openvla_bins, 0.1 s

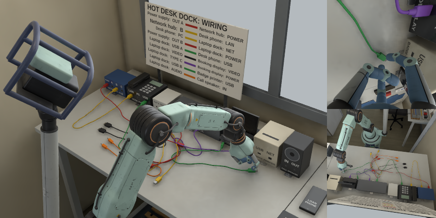R 330 218 1632, 37 71 60, 90 -43 -4, 31, tips 0 28 102, 18 11 146, -19 11 146. Base. Camera 1179, -7 -81 -58

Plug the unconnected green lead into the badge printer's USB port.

129 127 127 125 120 139 55 128 128 128 128 128 128 128 128 128 128 128 128
